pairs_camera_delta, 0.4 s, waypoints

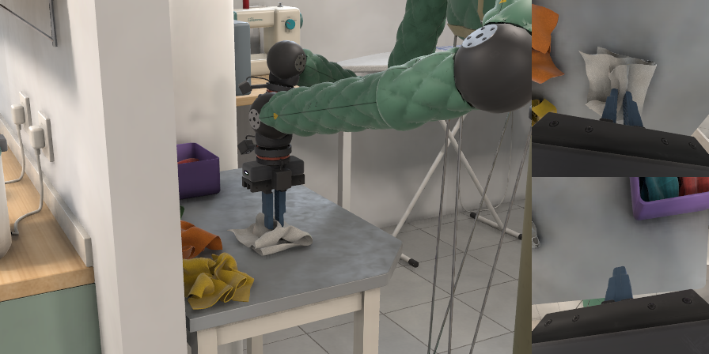R 6 -61 1748, -19 97 17, -51 -24 82, 0. L 16 86 1478, 2 95 30, 90 -14 41, 11. Base. Camera 560, -2 -96 -30

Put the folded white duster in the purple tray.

R: position x=+0 y=+0 z=+0 | L: position x=+0 y=+19 z=+6 rotation rx=+0.1 ry=+0.2 rz=+0.0 grip=-3 | base forward=+0 left=+0 turn_left=+0.0
